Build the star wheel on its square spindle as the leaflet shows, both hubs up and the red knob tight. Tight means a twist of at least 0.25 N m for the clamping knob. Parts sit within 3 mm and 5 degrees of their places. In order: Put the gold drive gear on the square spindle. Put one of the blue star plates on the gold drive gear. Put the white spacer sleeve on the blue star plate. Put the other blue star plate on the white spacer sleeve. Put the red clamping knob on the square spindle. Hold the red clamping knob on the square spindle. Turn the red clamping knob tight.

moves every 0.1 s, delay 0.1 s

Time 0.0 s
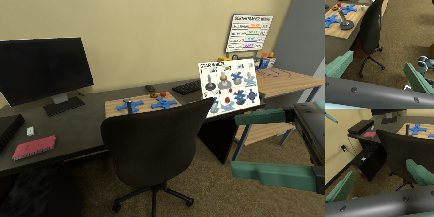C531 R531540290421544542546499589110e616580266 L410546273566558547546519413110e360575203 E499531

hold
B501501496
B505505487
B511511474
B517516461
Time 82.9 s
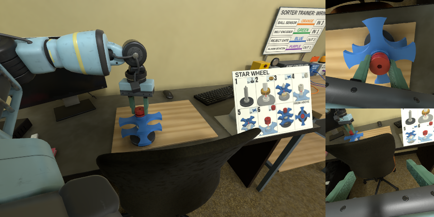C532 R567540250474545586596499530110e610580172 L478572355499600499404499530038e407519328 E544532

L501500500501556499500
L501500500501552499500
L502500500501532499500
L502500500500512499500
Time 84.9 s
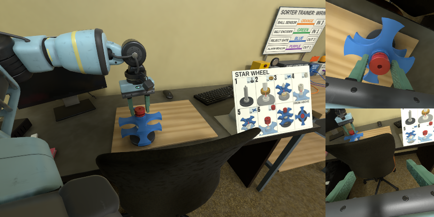C532 R567539250474544586596499530110e610580172 L478572355500600500416500446048e407516327 E544532

L500501500500444499500
L500500500500444499500
L500499500499445500500
L500500501499445499500
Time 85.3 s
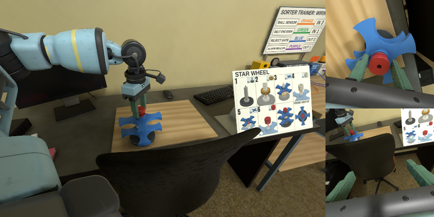C532 R567539250474545586596499530110e610579173 L479572355500600500483500401048e407513326 E544532

L500500500500444499500e500495498
L499500500500444500500
L500500500500445500500
L500500500500445499500
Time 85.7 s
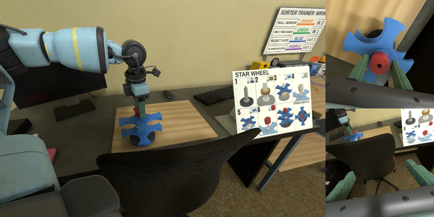C532 R567540250474545586596499530110e610580172 L479572355500600500562500421048e408510325 E544532

L500499500500445499500
L499500500500444500500
L500500500500444500500e504490496
L500500500500445499500
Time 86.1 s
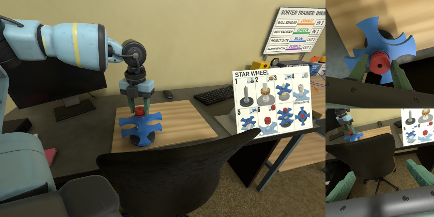C532 R567539250474544586596499530110e610580172 L479572355500600500600500493048e409506323 E544532

L500500500500445499500
L499500500499444500500
L500499500499444500500
L500499501500445499500
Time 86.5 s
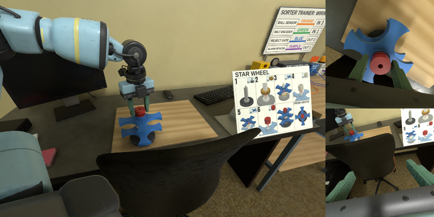C532 R567539250474545586596499530110e610580172 L479572355500600499573501569048e412499320 E544532

L499500500500449499500
L499500500500467500500
hold
hold
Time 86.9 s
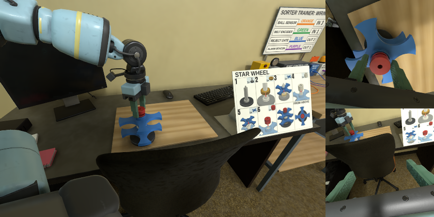C532 R567539250474544586596499530110e610580172 L478572355500600500531500595048e415495317 E544532

hold
hold
L500500500500500500460
L500500500500500500460
L500500500500500500460
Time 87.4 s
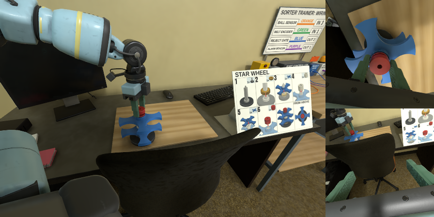C532 R567539250474545586596499530110e610580172 L478572355500600500531500595039e415495317 E544532

hold
L500500499500501500500
L500502499500508500500
L500503499500518500500
L500503499500534500500e492515508
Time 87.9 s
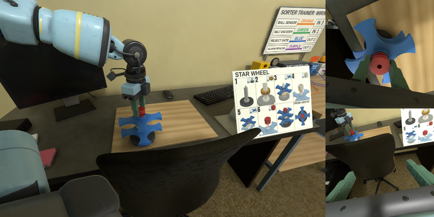C532 R567539250474545586596499530110e610580172 L479572355500600500543500590039e414496318 E544532

L501503499500548501500
L501503499500554501500
L501503499500556501500
L500503498500556501500
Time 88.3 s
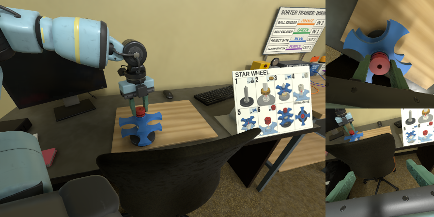C532 R567539250474545586596499530110e610580172 L479572356500600500593500537039e411503321 E544532

L500503498500556501500
L500503498500556501500
L500503498500556501500
L500503498500556501500
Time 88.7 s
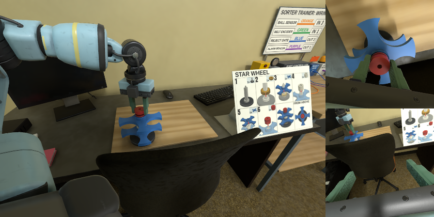C532 R567539250474545586596499530110e610580172 L479572355501600500590499456039e408508323 E544532

L500503498500556502500e497513506
L500503498501556502500
L499503499501556501500
L499503499501556501500
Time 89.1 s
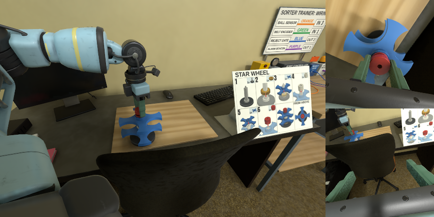C532 R567540250474545586596499530110e610580172 L479572355501600499529499404039e407513325 E544532

L499503499501556502500
L499503499501557501500
L499503499501556501500
L500503500501556501500
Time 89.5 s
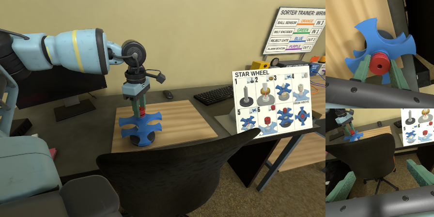C532 R567540250474545586596499530110e610580172 L479572355500600499449499414039e407515326 E544532

L500503500501556501500
L500503500502556500500e498510503
L500503500501556500500
L500503500501556500500
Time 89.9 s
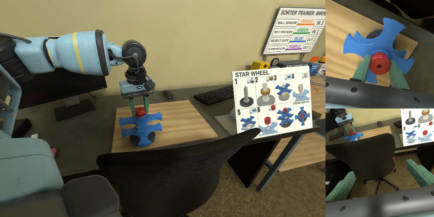C532 R567540250474545586596499530110e610580172 L479572355500600499402500479039e407518327 E544532

L501503500501556500500
L501503500501556500500
L501503500500553500500
L501502500500534501500
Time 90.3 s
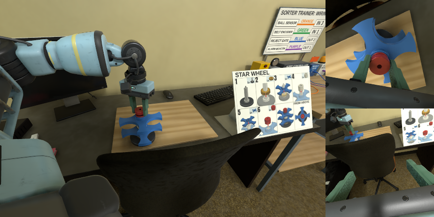C532 R567540250474544586596499530110e610580172 L478573355500600500417500555039e406520328 E544532

L501502500500514500500
hold
hold
L502502500500502500524
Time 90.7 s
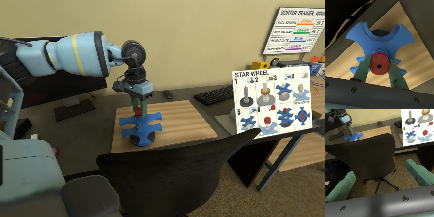C532 R567540250474545586596499530110e610580172 L478573355500600500423500564038e406520328 E544532

hold
hold
hold
hold
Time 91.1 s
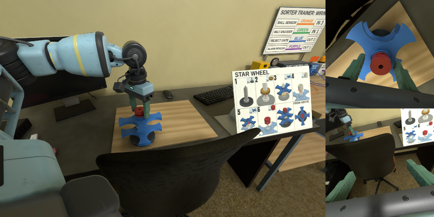C532 R567540250474545586596499530110e610580172 L479573355500600500424500565062e406519328 E544532

L499498498501499499500
L499496496503497497500
L498492493506493495500
L497488490508490494500
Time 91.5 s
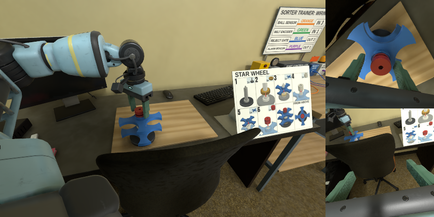C532 R567540250474545586596499530110e610580172 L478571354504600505421500561062e403521327 E544532

L496485487509489493500
L496485486510488493500
L496484487511487493500
L496484487511487492500
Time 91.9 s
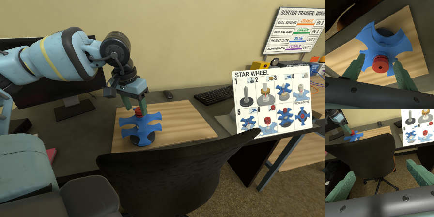C532 R567540250474544586596499530110e610580172 L476565348511597522411500545062e395527323 E544532

L495484486510487492500
L495484486510487492500
L495484488510488493500
L496486489509490494500
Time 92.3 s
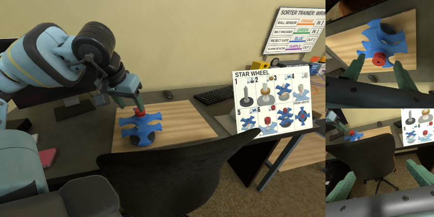C532 R567540250474544586596499530110e610580172 L474558342517590540404505528062e391531322 E544532

L497490492506493496500
L498494495503495497500
hold
hold
